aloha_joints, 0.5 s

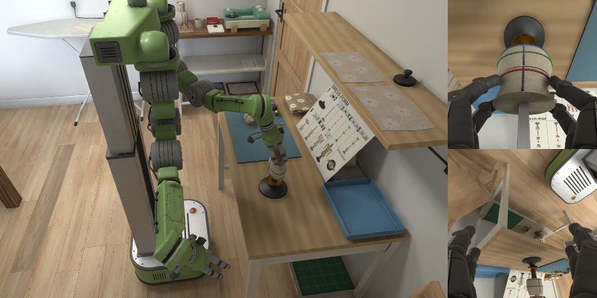R joints 89 -5 82 13 147 143 -91, 178 -568 121, 36 37 -86, -64 76 6, 126, tips 18 -74 147, 18 74 147, -18 74 147, -18 -74 147. L joints -51 19 51 41 23 -116 -8, 505 -219 206, 38 -3 -92, 7 100 0, 66, tips 19 44 147, 18 -38 147, -18 -36 146, -18 37 146. Torso joints 764. Base. Camera 154 -1090 1049, 11 74 -67, 99 -14 1
[-0.891, 0.323, 0.893, 0.715, 0.394, -2.023, -0.134, 0.52, 0.019, 0.044, 0.147, 0.018, -0.038, 0.147, -0.018, -0.036, 0.146, -0.018, 0.037, 0.146, 1.557, -0.095, 1.431, 0.221, 2.557, 2.500, -1.584, 1.00, 0.018, -0.074, 0.147, 0.018, 0.074, 0.147, -0.018, 0.074, 0.147, -0.018, -0.074, 0.147, 0.764, 0.000, 0.000, 0.000]

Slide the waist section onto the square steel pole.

[-0.892, 0.323, 0.886, 0.715, 0.388, -2.012, -0.138, 0.53, 0.018, 0.045, 0.146, 0.018, -0.039, 0.146, -0.018, -0.037, 0.147, -0.018, 0.038, 0.146, 1.557, -0.094, 1.430, 0.221, 2.557, 2.500, -1.583, 1.00, 0.018, -0.074, 0.147, 0.018, 0.074, 0.147, -0.018, 0.074, 0.147, -0.018, -0.074, 0.147, 0.764, 0.000, 0.000, 0.000]
